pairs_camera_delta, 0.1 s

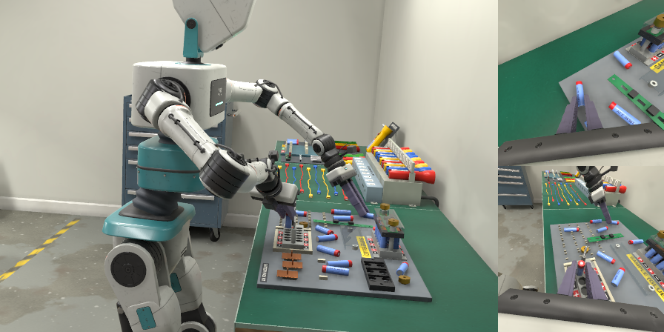R 113 140 1813, 32 49 81, 89 14 -43, 21. L 378 151 2063, 49 86 -14, -49 14 -86, 17. Base. Camera 554, 5 -98 -19

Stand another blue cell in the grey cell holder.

R: position x=+0 y=+0 z=+0 rotation rx=+0.0 ry=+0.0 rz=+0.1 grip=+11 | L: position x=+0 y=+0 z=+0 rotation rx=+0.0 ry=+0.0 rz=+0.1 grip=-17
